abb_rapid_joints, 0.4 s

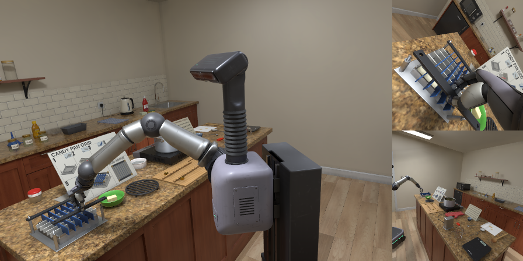R joints 130 13 6 76 -62 -36 76, 633 -272 118, -2 -2 -100, 76 -64 0, 13, tips 14 25 105, 21 51 105, 6 50 105, -8 36 47. Torso joints 827. Base. Camera 212 729 657, -6 -96 -26, -99 9 -8
MoveAbsJ [129.6,12.9,5.7,75.8,-61.8,-36.3,76.0], vmax, fine, tool0;
g_MoveTo 12.9;
Set_thumb [13.7,25.1,104.6];
Set_index [20.6,50.9,104.8];
Set_middle [5.9,50.3,105.4];
Set_ring [-8.2,35.8,47.1];
Set_torso [827.0];
Set_base [0.0,0.0,0.0];

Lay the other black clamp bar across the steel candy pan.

MoveAbsJ [128.1,12.8,6.2,73.8,-62.4,-36.3,76.1], vmax, fine, tool0;
g_MoveTo 0.0;
Set_thumb [15.5,42.9,98.6];
Set_index [18.8,42.8,102.3];
Set_middle [5.0,41.3,101.4];
Set_ring [-8.2,35.8,47.0];
Set_torso [825.7];
Set_base [-0.1,-0.3,0.0];
